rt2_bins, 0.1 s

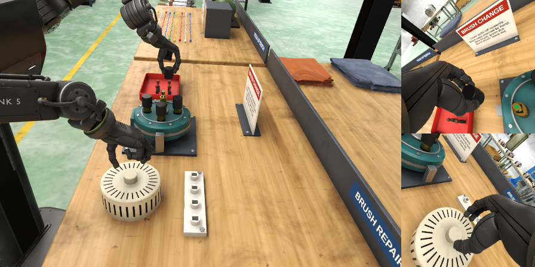R 506 -172 999, 0 0 -100, 82 58 0, 46, tips 12 10 104, 20 68 105, 6 69 105, -9 33 56, -18 32 50. L 485 220 1060, -1 -1 -100, -71 -70 1, 22, tips 13 -23 104, 21 -57 106, 4 -57 105, -8 -34 49, -18 -33 44. Base. Camera 731 -655 1435, -12 82 -56, 98 19 7

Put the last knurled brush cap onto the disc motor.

0 128 128 128 128 128 128 111 128 128 128 128 128 128 128 128 128 128 128 128 128 128 128 128 117 126 127 128 147 232 128 128 128 128 128 128 128 128 128 128 128 128 128 128 128 128 128 128
